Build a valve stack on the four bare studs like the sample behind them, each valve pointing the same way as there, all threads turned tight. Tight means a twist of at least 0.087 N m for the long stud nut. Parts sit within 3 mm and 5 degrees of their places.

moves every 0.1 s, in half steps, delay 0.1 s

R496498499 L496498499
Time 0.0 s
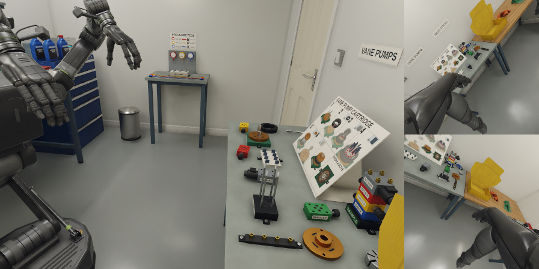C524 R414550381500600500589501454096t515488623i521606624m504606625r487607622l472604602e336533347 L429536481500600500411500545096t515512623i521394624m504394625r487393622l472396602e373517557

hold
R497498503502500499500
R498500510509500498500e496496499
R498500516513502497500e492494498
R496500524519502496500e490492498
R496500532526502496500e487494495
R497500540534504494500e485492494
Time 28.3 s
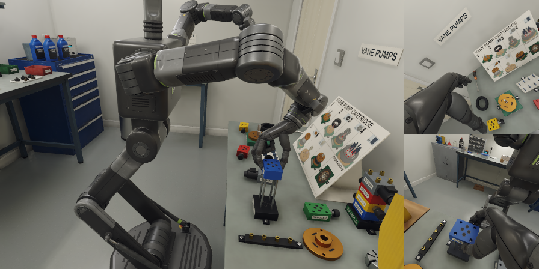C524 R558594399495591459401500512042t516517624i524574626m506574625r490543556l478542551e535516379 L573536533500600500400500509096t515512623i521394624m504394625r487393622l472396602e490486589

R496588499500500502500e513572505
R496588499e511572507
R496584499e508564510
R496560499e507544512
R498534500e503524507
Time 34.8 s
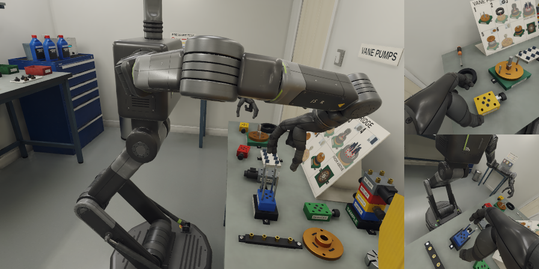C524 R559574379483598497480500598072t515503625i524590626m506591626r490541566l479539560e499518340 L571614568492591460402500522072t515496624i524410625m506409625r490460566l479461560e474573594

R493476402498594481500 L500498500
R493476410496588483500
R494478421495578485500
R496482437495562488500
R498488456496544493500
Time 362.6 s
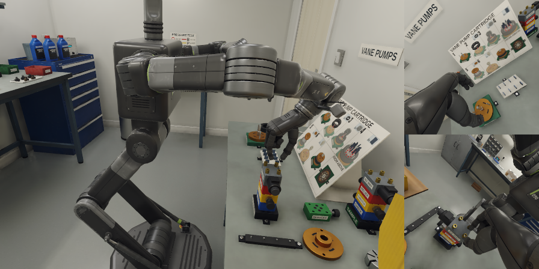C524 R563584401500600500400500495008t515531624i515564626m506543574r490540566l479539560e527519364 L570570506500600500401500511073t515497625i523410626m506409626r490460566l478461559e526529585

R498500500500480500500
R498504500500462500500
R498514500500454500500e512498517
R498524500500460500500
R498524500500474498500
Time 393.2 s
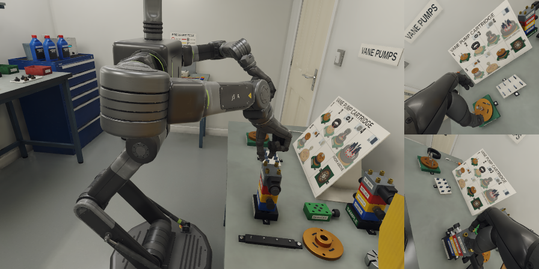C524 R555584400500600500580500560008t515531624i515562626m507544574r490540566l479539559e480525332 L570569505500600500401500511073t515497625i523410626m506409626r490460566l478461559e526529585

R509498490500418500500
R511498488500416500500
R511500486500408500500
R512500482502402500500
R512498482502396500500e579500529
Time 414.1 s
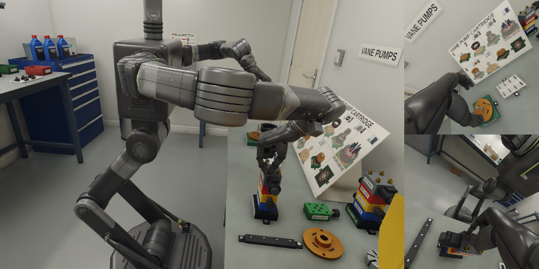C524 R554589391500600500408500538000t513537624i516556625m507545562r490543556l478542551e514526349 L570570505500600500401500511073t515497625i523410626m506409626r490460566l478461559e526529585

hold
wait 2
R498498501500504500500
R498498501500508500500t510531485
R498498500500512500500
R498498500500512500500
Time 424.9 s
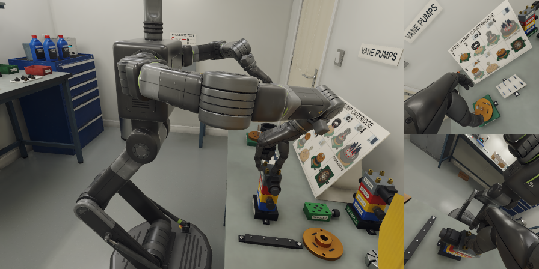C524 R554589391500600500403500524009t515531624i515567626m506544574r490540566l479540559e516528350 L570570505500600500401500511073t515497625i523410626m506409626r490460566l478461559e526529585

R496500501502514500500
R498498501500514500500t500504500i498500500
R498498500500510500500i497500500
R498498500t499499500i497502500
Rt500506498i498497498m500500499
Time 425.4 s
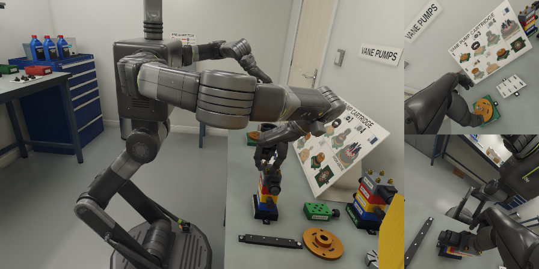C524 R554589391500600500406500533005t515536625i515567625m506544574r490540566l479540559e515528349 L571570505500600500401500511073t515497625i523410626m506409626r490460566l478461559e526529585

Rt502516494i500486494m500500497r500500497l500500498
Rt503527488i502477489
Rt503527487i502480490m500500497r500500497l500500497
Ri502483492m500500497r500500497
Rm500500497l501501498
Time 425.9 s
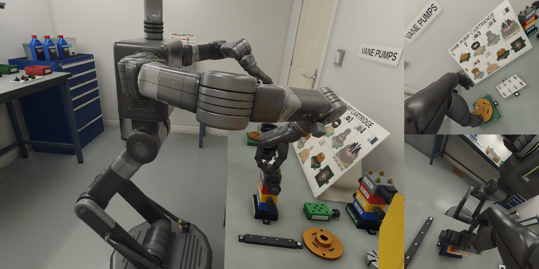C524 R554589391500600500406500533000t516539623i516558621m507544571r490540563l479540557e515528349 L571570505500600500401500511073t515497625i523410626m506409626r490460566l478461559e526529585

Ri502482493m500500497r500500497l501501498
R494496501500502500500m500500497r500500497l500501498
R494496501500508500500i503481493m500500497l500500498
R494496501500512500500m500500497r499501497l500500498
R495496503500514502500i504480492m500500497l500501498
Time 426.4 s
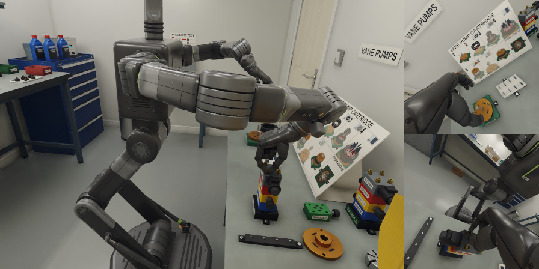C524 R554589391501600500407500537000t515539623i516558622m507544566r491540559l479541553e514528348 L571570505500600500401500511073t515497625i523410626m506409626r490460566l478461559e526528585

R495498503500514502500i503481492
R496498501500514500500t504526487i504481491m500501498r500501499l500501499
R496498501500514500500
R496496501500514500500
R496498501500514500500i501480491r500502499
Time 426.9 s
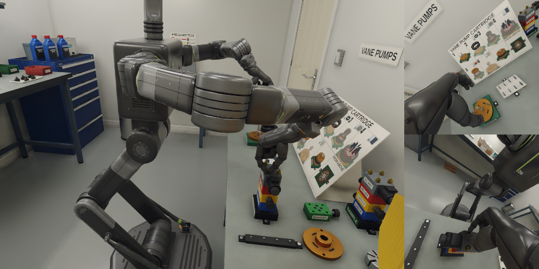C524 R554589392500600500412500547000t515539623i520557623m507545562r490541556l478542551e512528347 L570570505500600500401500511073t515497625i523410626m506409626r490460566l478461559e526528585

R494498499500514500500
R494498501500512500500
Rt506526488
hold
hold
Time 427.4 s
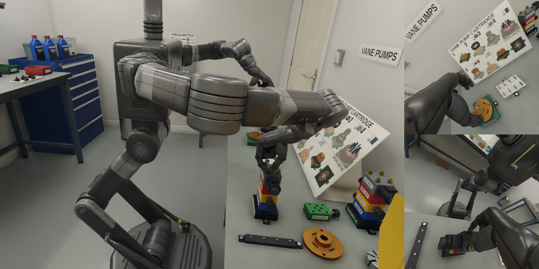C524 R554589391500600500417500555000t514539623i517557623m507545562r490543556l478542551e511529346 L570570505500600500401500511073t515497625i523410626m506409626r490460566l478461559e526528585

hold
hold
R496498501500506500500
R496498501500512500500t507527487
R496498501502514500500
R496498501502514500500
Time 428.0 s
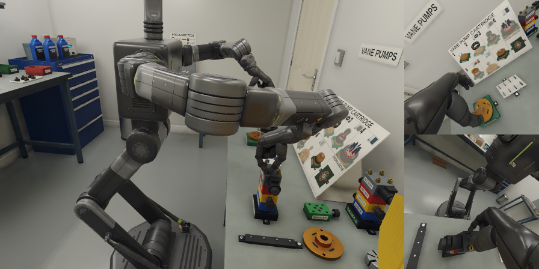C524 R554589391500600500419500559000t514539623i517557623m507545562r490543556l478542551e510529346 L570570505500600500401500511073t515497625i523410626m506409626r490460566l478461559e526528585

R496498501500514500500
R496498501500514500500t509527487
R498496501500510500500
hold
hold
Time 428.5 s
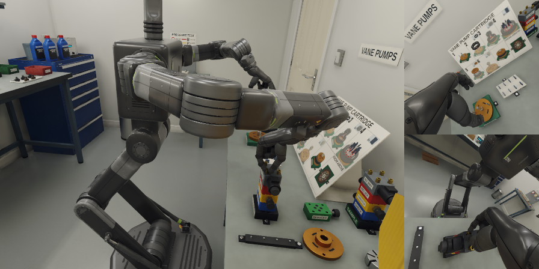C524 R554589391500600500425500567000t513539623i518557623m507545562r490543556l478542551e508529344 L570570505500600500401500511073t515497625i523410626m506409626r490460566l478461559e526528585

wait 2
R496498501500504500500
R496498501500508500500t511527487e495490497
R498498501500512500500e495492497
R498498501500512500500
R496498501500512500500
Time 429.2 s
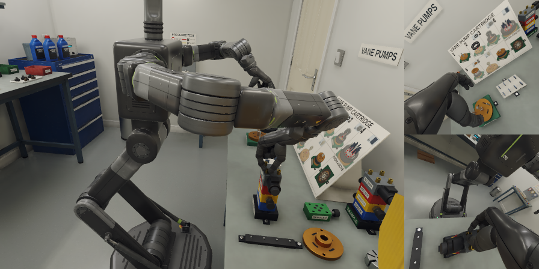C524 R554589391500600500430500571000t514539623i518557623m507545562r490543556l478542551e507528343 L570569505500600500401500511073t515497625i523410626m506409626r490460566l478461559e526528585

R496498501500510500500
R496498501500508500500
hold
Rt512527486i502481491
hold
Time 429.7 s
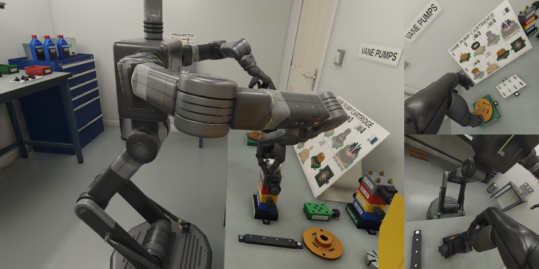C524 R554589391500600501434500575000t513539623i519556623m507545562r490543556l478542551e506528343 L571570505500600500401500511073t515497625i523410626m506409626r490460566l478461559e526528585

hold
R494498501t512526487i498479489
hold
hold
Rt513527487i501481491
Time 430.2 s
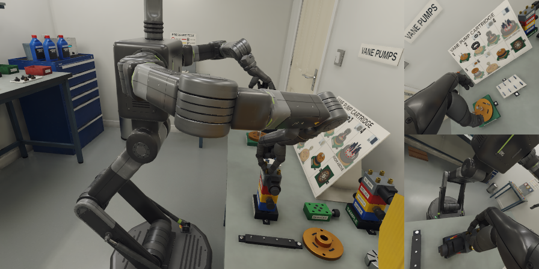C524 R554589391500600501434500575000t514538623i517556623m507545562r490543556l478542551e506528343 L570569505500600500401500511073t515497625i523410626m506409626r490460566l478461559e526528585

Rt508514495i501490496
Rt501500500i499500500
R494498499t499499500i496502500
hold
Ri499501500
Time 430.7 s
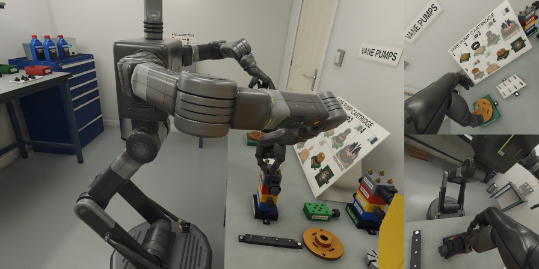C524 R554589391500600501434500575001t513535624i519558623m507545562r490543556l478542551e506528343 L570569505500600500401500511073t515497625i523410626m506409626r490460566l478461559e526528585

Ri499500500
hold
R498496501
Rt502502499
hold
Ri500499499
Rt502499501i497506502m499499511r500497510l501497508
Rt502500501i498505502r500497509l501497507
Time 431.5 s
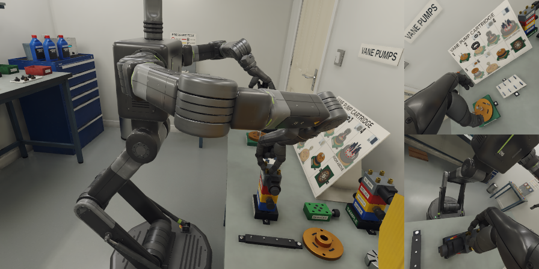C524 R554589391500600501434500575001t514536623i518559623m507545562r490543556l478542551e506528343 L570570505500600500401500511073t515497625i523410626m506409626r490460566l478461559e526529585

R496496499i498504501m500499507r500499506l500498505
Rt500496500i499499500m500500502r500500502l500500502
Rt500495500i499499500m500500502r500500502
hold
Rt500499500
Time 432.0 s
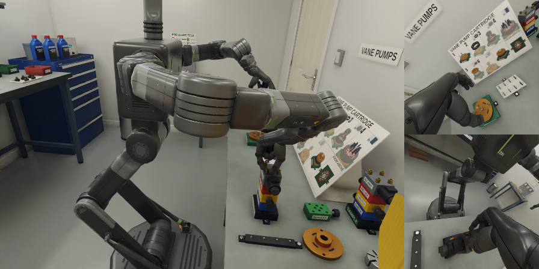C524 R554589391500600501434500575008t515531624i515563625m506543573r490540565l479539559e506528343 L570570505500600500401500511073t515497625i523410626m506409626r490460566l478461559e526529585

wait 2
R498486501500490500500
R500476502500474500500
R511472515500442500500
R526480529500414500500e578488562
R539488542498396500500e595484584
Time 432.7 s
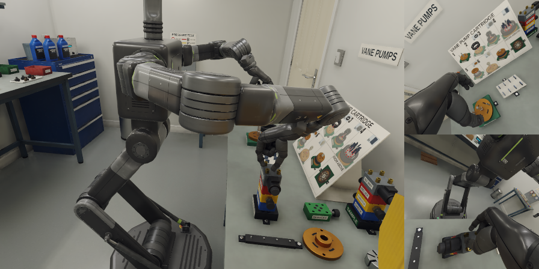C524 R555585393500600501417500556008t515531624i515563625m506543574r490540566l479539559e514527348 L570569505500600500401500511073t515497625i523410626m506409626r490460566l478461559e526529585

R543496545498394500500e591472594
R531510536498412500500e564478575
R517520523500436500500e539490550
R503524507500464500500
R498518500500482500500
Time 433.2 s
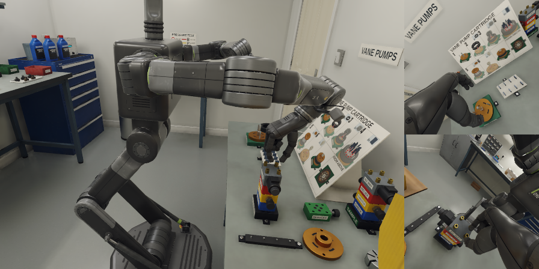C524 R563587401500600500401500489008t515531624i515563625m506543574r490540566l479539559e528524364 L571570506500600500401500511073t515497625i523410626m506409626r490460566l478461559e526528585

hold
hold
hold
hold
hold
hold
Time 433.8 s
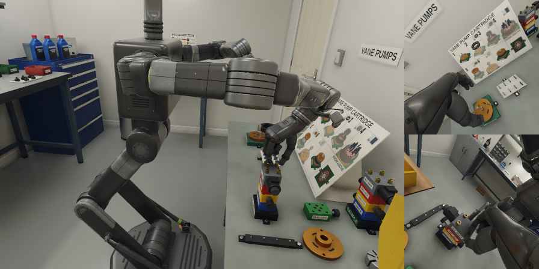C524 R562589401500600500401500484008t515531624i515563625m506543574r490540566l479539559e528524364 L570570506500600500401500511073t515497625i523410626m506409626r490460566l478461559e526528585

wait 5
R500498500500488500500t500504500i500496500
R500498500500478500500
R500498500500472498500t500504500e507484512
R498500500499476498500t500504500i500496500
R498498500498484500500t500504500i500496500e504482509
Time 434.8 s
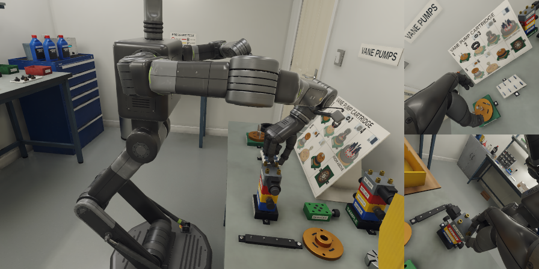C524 R563589401500600500405501470001t515535624i516559625m506543574r490540566l479539559e529522365 L570570506500600500401500511073t515497625i523410626m506409626r490460566l478461559e526528585

R496498499500492500500t500504500i500501500
Rt501506498i501494498
Rt502517493i503483493m500500497r500500498l500500498
Rt503527487i505473487r500500497
Rt503528486i506472485m500500497l501500497
Rt503528487m500500497r500500497
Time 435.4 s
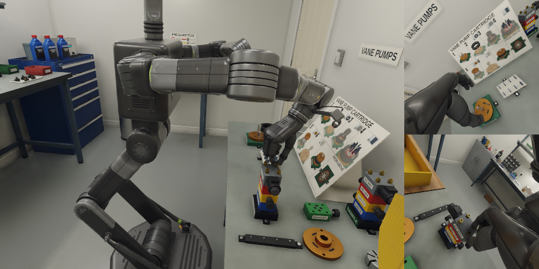C524 R563589401500600500406500466000t516538624i516557625m506544572r490540564l478539557e529521366 L571570506500600500401500511073t515497625i523410626m506409626r490460566l478461559e526529585

Ri505472486m500500497r500500497l501501498
Rm500500497r500500497l501501498
Rm500500497r500500497l500500498
Ri505473486m500500497l500500498
R499498498500506500500m500500497r500501497l500500498
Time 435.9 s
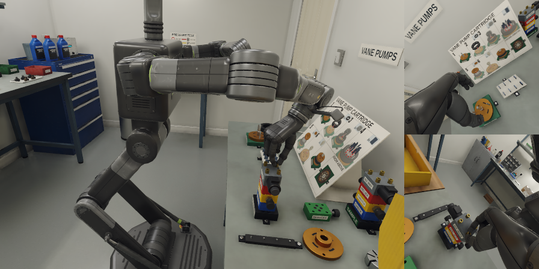C524 R563589401500600500406500466000t516537624i517556625m506544567r491540559l479540554e529521366 L570570506500600500401500511073t515497625i523410626m506409626r490460566l478461559e526529585

R499498498500510500500
R499498498500514500500t502529486m500500497l500501498
R498498500500514500500m500501498r499501499
R498498500500514500500
R498498500500512500500
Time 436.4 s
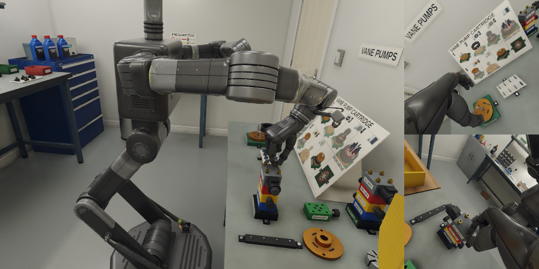C524 R563589401500600500403500475000t515538624i516556625m506545563r490541557l479541551e529522365 L570570506500600500401500511073t515497625i523410626m506409626r490460566l478461559e526529585

R498498500500514500500r500502499l500501500
R498498500500514498500
R498498500500514498500e499496498
R498498500500514500500
R498498500500514500500
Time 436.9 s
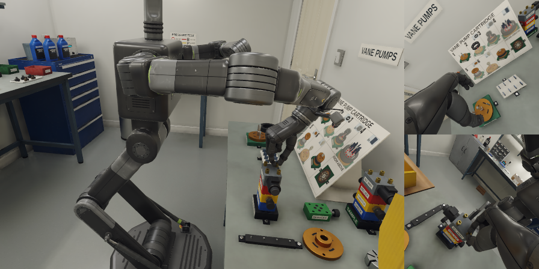C524 R563589400500600500401500488000t513538624i516556625m506545563r490543556l478542551e528522365 L570569505500600500401500511073t515497625i523410626m506409626r490460566l478461559e526529585

R498498500500512500500
R498498500500508498500t506528487
hold
hold
R498498501500500500500
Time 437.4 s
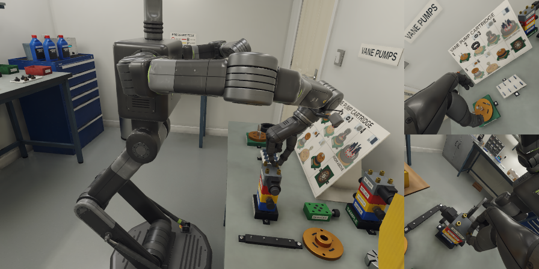C524 R563589400500600500400500494000t513538624i516556625m506545563r490543556l478542551e528522364 L570570506500600500401500511073t515497625i523410626m506409626r490460566l478461559e526529585

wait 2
R498498500500504500500
R498498500500510500500t507528486
R498498500500514500500
R498498500500514500500
R498498500500514500500
R498498500500514498500
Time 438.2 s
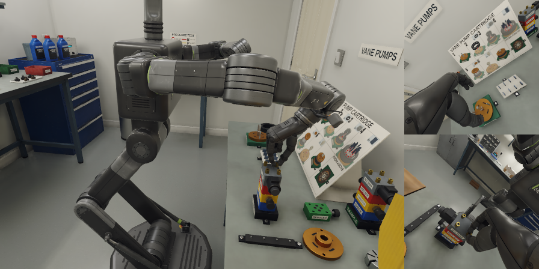C524 R563589400500600500400500502000t513538623i516556625m506545563r490543556l478542551e527523363 L570570506500600500401500511073t515497625i523410626m506409626r490460566l478461559e526529585

hold
Rt509528487
hold
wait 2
R498498501500506500500
R498498501500512500500t510528487i505474487
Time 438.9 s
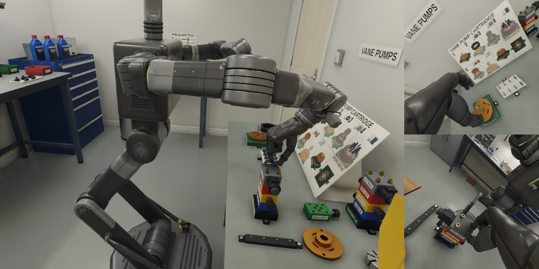C524 R563589400500600500400500508000t513538623i517556625m506545563r490543556l478542551e527523362 L570570506500600500401500511073t515497625i523410626m506409626r490460566l478461559e526529585

R498498500502514500500
R498498500502514500500
R498498501500514500500e497492497
R498498501500514500500t511529486
hold
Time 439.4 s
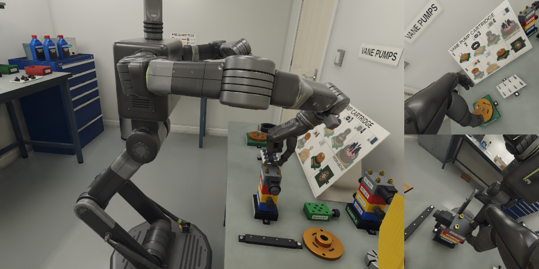C524 R563589400500600500402500520000t512538623i517556625m506545563r490543556l478542551e526522361 L570569505500600500401500511073t515497625i523410626m506409626r490460566l478461559e526528585

hold
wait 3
R500498502500506500500t513529486
R500498502500512498500
R500498500500514498500
R498498500500514498500
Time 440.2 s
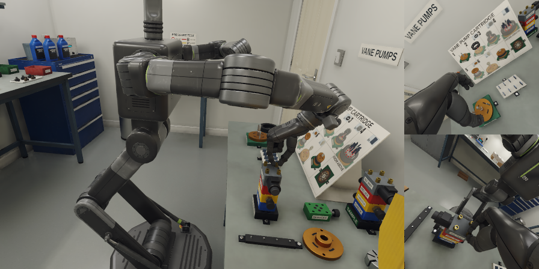C524 R563589400500600500403500525000t512538623i517556625m506545563r490543556l478542551e525523360 L570570505500600500401500511073t515497625i523410626m506409626r490460566l478461559e526528585

R500498502500510500500
hold
hold
Rt515529486
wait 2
R500498500500506500500
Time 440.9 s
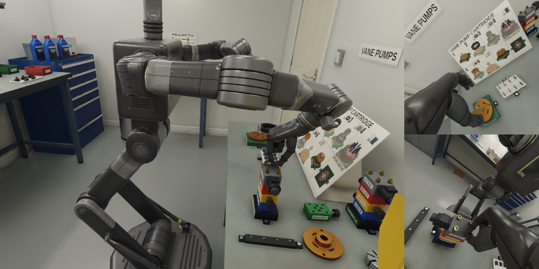C524 R563589400500600500405500530000t512538623i517556625m506545563r490543556l478542551e525523360 L570570505500600500401500511073t515497625i523410626m506409626r490460566l478461559e526528585

R500498500500512500500
hold
Rt516530485i505475487
hold
hold
hold
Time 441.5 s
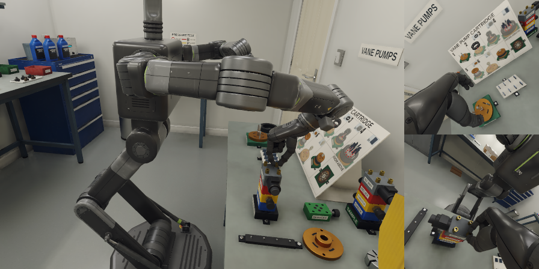C524 R563589400500600500406499534000t512538623i516556625m506545563r490543556l478542551e524523359 L570570505500600500401500511073t515497625i523410626m506409626r490460566l478461559e526528585

Rt509516494i502487495
R496500491498498501500t496499500i500501500
R493498488t494497500
Rt495497500i500502500
Rt498497500i500501500
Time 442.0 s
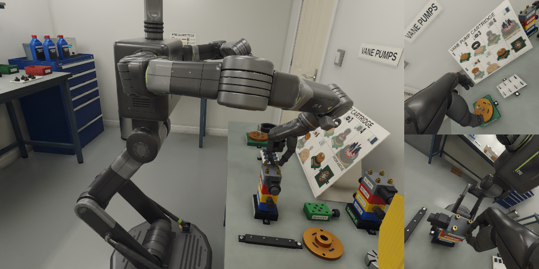C524 R563589401499600500406499534001t512536624i516559625m506545563r490543556l478542551e524523359 L570569506500600500401500511073t515497625i523410626m506409626r490460566l478461559e526528585

Rt500497500i500502500
Rt501497500i500503500
R498496501500500498500
Rt501498500i500501500m500500501r500499501l500500501
Rt502498500m500498504r500497503l501498503
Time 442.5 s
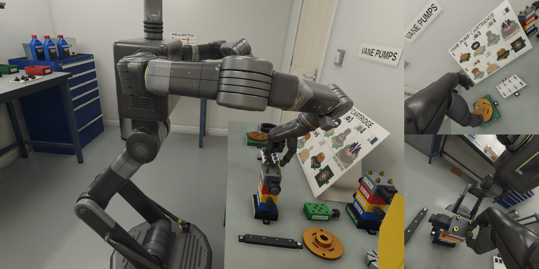C524 R563589400500600500406500534006t512532624i516562625m506545563r490543556l478542551e524523359 L571570506500600500401500511073t515497625i523410626m506409626r490460566l478461559e526528585

Ri499500500m500499504r500498506l501497504
Rt502499501m500499507r500499506l500499504
Ri499501500r500500503l500499503
Rm500501504r500500502
Rm500500502r500500502l500500502
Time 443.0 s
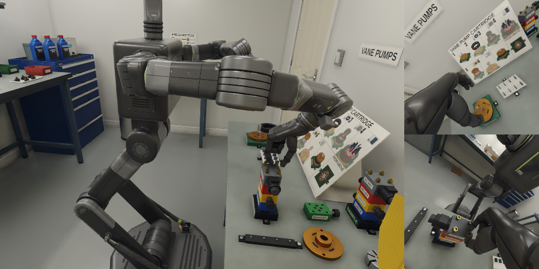C524 R563589400500600500406500534008t515531624i515563625m507544571r490540563l478539557e524523359 L570570506500600500401500511073t515497625i523410626m506409626r490460566l478461559e526528585

Rm500500502l501500502
Rm500500502r500500502
Rr500500502l501500502
hold
Rl500500501
hold
R498492500
R498480500
R485472501500498500500
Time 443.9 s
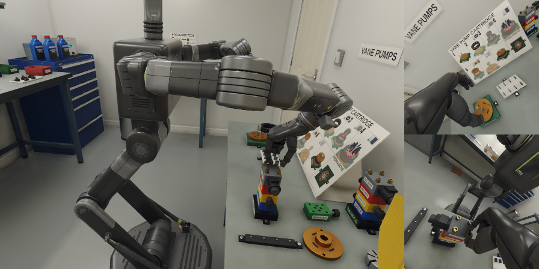C524 R563588400500600500406500534008t515531625i515563625m507544574r490541566l479539560e524523359 L570570506500600500401500511073t515497625i523410626m506409626r490460566l478461559e526528585

R462476503500496500500
R452492505
R460512505500498500500e484500482
R477522503e494502490
R490522500
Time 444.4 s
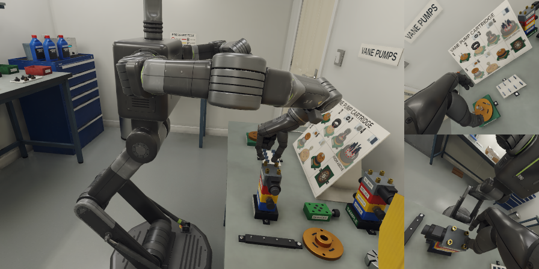C524 R555587401500600500405500532008t515531625i515563625m507544574r490541566l479539560e520522355 L570569505500600500401500511073t515497625i523410626m506409626r490460566l478461559e526528585

R496512499
hold
hold
hold
hold
hold
